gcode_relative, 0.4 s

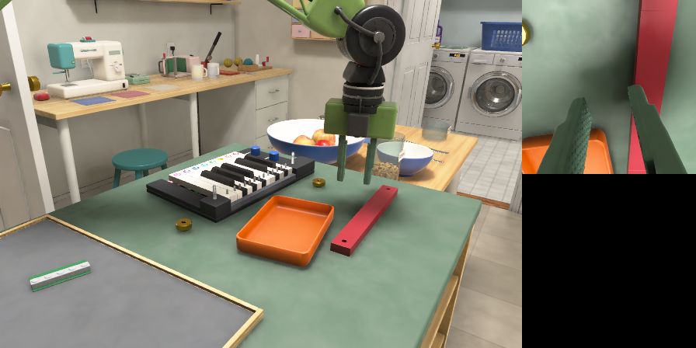R 1030 90 890, 0 0 -100, 97 -24 0, 34. Camera 910 -560 1158, -6 93 -37, 100 7 1

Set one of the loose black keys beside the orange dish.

G91 G1 X-71.9 Y50.5 Z11.7 A0.1 B0.1 C30.0 S24.8
